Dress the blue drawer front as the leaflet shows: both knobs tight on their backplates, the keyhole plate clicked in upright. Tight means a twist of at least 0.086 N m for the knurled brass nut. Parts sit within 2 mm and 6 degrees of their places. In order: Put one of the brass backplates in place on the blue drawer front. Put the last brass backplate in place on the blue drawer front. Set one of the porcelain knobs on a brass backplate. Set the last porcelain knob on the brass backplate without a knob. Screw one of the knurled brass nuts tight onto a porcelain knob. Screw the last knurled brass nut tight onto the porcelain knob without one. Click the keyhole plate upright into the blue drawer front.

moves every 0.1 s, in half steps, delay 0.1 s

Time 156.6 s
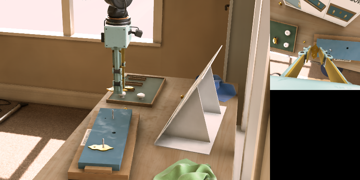C522 R484643614501600502487503401037e428458582

R484518410496498502500
R489530433496496502500
R496536465
R500534490
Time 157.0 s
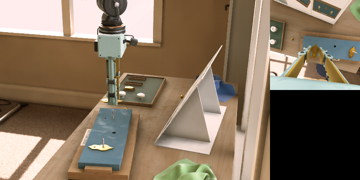C522 R481645597501600503489503401037e431457572

R502522501
R502508501497498500500
hold
hold
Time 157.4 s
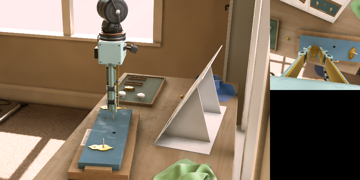C522 R480651594500600500490500401037e434460573

hold
hold
R499504502
R499508502
